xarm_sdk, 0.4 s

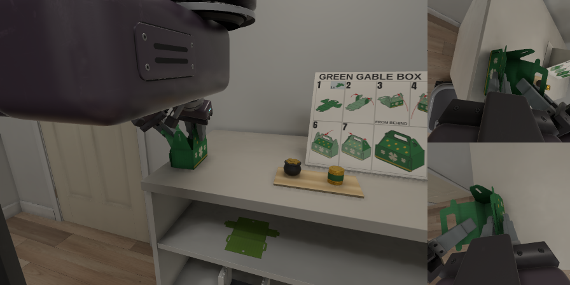R 436 -17 96, 52 13 -84, 3 -99 -13, 22. L 439 64 83, 45 -47 -76, 4 -83 55, 6. Base. Camera -196 -304 290, 89 33 -30, 34 -94 -2
right.set_servo_cartesian([436.4, -17.2, 96.2, -171.2, -31.4, -2.6])
right.set_gripper_position(196)
left.set_servo_cartesian([438.9, 64.4, 82.8, 144.0, -20.9, 17.4])
left.set_gripper_position(50)
base.move(0.0, 0.0, 0.0)

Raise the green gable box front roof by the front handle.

right.set_servo_cartesian([401.2, -35.8, 157.7, -171.2, -31.1, -3.3])
left.set_servo_cartesian([440.0, 63.9, 83.2, 145.1, -20.9, 15.3])
left.set_gripper_position(0)
base.move(0.1, 0.0, 0.0)
